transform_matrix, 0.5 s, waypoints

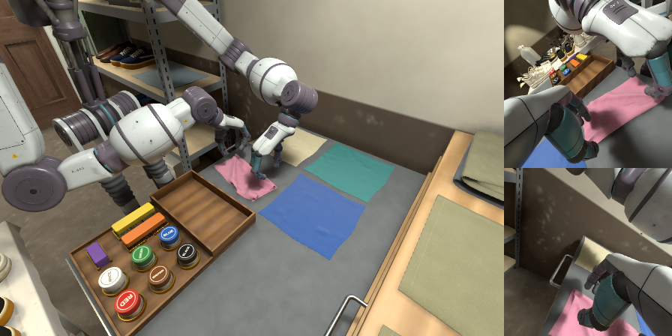R 351 199 75, 0 0 -100, 34 94 0, 45, tips 21 25 153, 30 91 155, 5 90 155. L 525 162 73, 5 8 -100, 40 91 9, 45, tips 22 -25 153, 30 -90 155, 6 -91 154. Base. Camera 804 -412 606, -39 66 -64, 87 50 -2
right matrix: -0.941 0.338 -0.004 0.351 0.338 0.941 0.000 0.199 0.004 -0.001 -1.000 0.075; gripper: 0.045; thumb: 0.021 0.025 0.153; index: 0.030 0.091 0.155; middle: 0.005 0.090 0.155
left matrix: -0.915 0.399 0.052 0.525 0.402 0.912 0.076 0.162 -0.017 0.090 -0.996 0.073; gripper: 0.045; thumb: 0.022 -0.025 0.153; index: 0.030 -0.090 0.155; middle: 0.006 -0.091 0.154
base: 0.000 0.000 0.000

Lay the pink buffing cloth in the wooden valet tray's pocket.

right matrix: -0.933 0.355 0.057 0.373 0.360 0.920 0.155 0.235 0.003 0.165 -0.986 0.038; middle: 0.005 0.091 0.155
left matrix: -0.931 0.361 0.056 0.530 0.365 0.926 0.098 0.169 -0.017 0.112 -0.994 0.035; thumb: 0.022 -0.026 0.153; index: 0.030 -0.091 0.155; middle: 0.006 -0.091 0.155
